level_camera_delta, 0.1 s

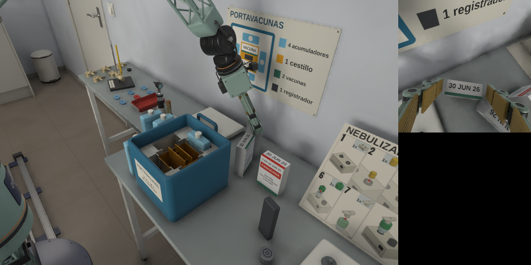R 201 558 832, 43 90 4, 9 0 -100, 107. Camera 712, -1 59 80, 100 2 0

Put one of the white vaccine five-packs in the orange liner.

R502505500500500500480
